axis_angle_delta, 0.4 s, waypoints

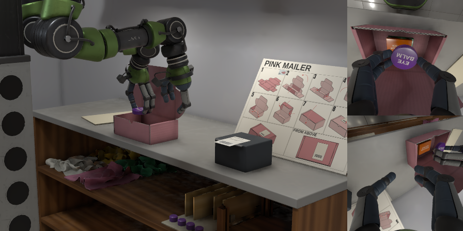R 373 -186 150, 30 49 -82, 3 85 52, 39, tips 0 -29 146, 12 28 147, -12 28 147. L 408 26 99, 9 1 -100, 1 100 1, 50, tips 0 33 145, 12 -34 147, -12 -34 146. Base. Camera -735 -1424 476, 65 73 -21, 75 -67 0

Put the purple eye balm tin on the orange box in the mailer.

right position: 0.0 0.0 0.0; gripper: 3.9; thumb: 0.0 0.0 0.0; index: 0.0 0.0 0.0; middle: 0.0 0.0 0.0
left position: 0.4 -1.9 -5.6; rotation: -0.89 0.46 -0.03 0.5; gripper: 3.5; thumb: 0.0 -1.0 -0.2; index: 0.0 0.9 -0.1; middle: 0.0 0.9 -0.2
base: 0.0 0.0 0.0
